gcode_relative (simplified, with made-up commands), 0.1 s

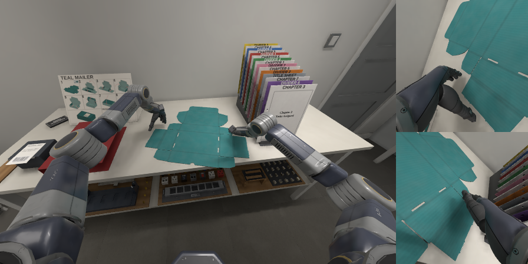R 597 -215 825, -5 -2 -100, 100 7 -5, 28, tips 55 104 74, 26 141 100, 5 153 102, -18 145 97, -40 123 85. L 715 234 858, -12 22 -97, -86 46 21, 96, tips 15 12 123, 21 -106 124, 4 -106 125, -13 -107 122, -28 -104 102. Base. Head 0 41. Camera 119 0 1330, 75 0 -66, 0 -100 0

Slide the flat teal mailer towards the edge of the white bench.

T1 G91 G1 X0.0 Y0.1 Z-9.6 A0.0 B0.1 C0.3 S27.8
T2 G91 G1 X-0.1 Y0.3 Z-9.1
